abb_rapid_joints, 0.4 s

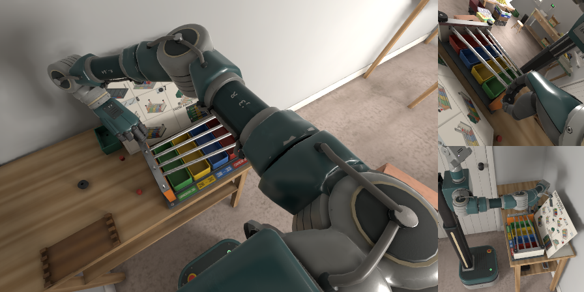R joints 88 3 -108 51 -65 109 25, 539 -4 133, 0 -1 -100, -92 -39 0, 19, tips 18 30 124, 24 64 125, 7 66 125, -10 43 56, -22 42 51. Torso joints 708. Base. Head -32 59. Camera 113 -38 634, 44 -28 -86, -53 -85 0
MoveAbsJ [88.2,2.5,-108.2,51.1,-65.2,108.6,25.0], vmax, fine, tool0;
g_MoveTo 19.5;
Set_thumb [18.1,30.3,124.0];
Set_index [24.2,64.0,124.9];
Set_middle [6.8,65.5,125.4];
Set_ring [-10.1,43.2,55.8];
Set_little [-22.0,41.8,51.0];
Set_torso [707.6];
Set_base [0.0,0.0,0.0];
Set_head [-32.0,58.6];

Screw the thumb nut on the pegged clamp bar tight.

MoveAbsJ [86.5,8.5,-103.8,52.1,-56.9,101.5,48.3], vmax, fine, tool0;
g_MoveTo 6.1;
Set_thumb [17.5,34.2,123.0];
Set_index [24.0,63.0,124.3];
Set_middle [7.2,63.7,124.4];
Set_ring [-10.2,43.4,55.5];
Set_little [-21.7,41.8,51.1];
Set_base [-0.1,0.0,0.0];
